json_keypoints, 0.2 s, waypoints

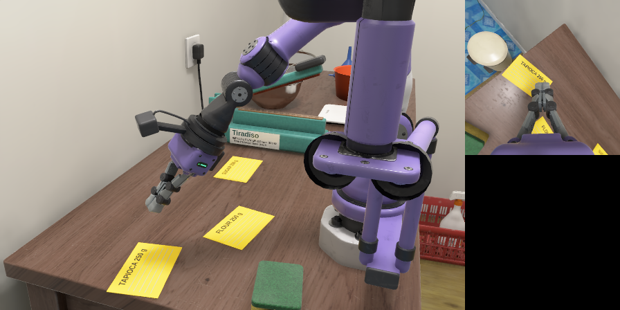R 298 161 105, 52 23 -83, 74 -61 29, 0. Camera -10 692 436, 31 -87 -39, -94 -34 1
{"arm": {"points": [236.4, 133.5, 204.3, 291.0, 166.6, 102.2, 305.7, 154.4, 108.0]}}

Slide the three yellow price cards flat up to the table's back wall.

{"arm": {"points": [246.7, 152.1, 158.8, 295.8, 185.1, 53.8, 312.6, 174.1, 60.4]}}
